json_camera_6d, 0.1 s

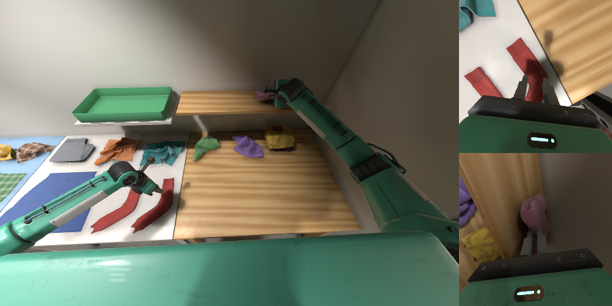R 220 -287 762, -5 -29 96, -3 -96 -29, 8. L -338 167 719, 16 45 88, 79 47 -39, 31. Base. Head -3 52. Camera 792, 0 -62 -79
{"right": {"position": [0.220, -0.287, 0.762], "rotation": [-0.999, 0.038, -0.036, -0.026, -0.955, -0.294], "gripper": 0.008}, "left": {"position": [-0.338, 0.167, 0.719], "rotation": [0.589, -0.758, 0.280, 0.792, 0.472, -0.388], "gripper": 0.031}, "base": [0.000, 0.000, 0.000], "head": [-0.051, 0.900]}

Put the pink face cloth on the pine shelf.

{"right": {"position": [0.220, -0.272, 0.767], "rotation": [-0.999, 0.037, -0.036, -0.026, -0.963, -0.268], "gripper": 0.005}, "left": {"position": [-0.338, 0.167, 0.720], "rotation": [0.589, -0.758, 0.280, 0.792, 0.472, -0.387], "gripper": 0.031}, "base": [0.000, 0.000, 0.000], "head": [-0.051, 0.900]}
